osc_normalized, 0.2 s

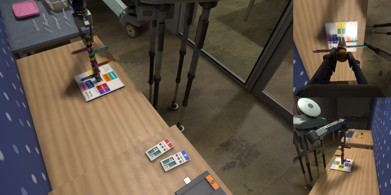R 501 150 328, 0 0 -100, -93 -37 0, 30. Base. Camera 283 1124 944, -7 -65 -76, -99 10 0

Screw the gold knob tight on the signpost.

[0.000, 0.000, 0.000, 0.000, 0.000, -0.005, 0.33, 0.000, 0.000, 0.000]
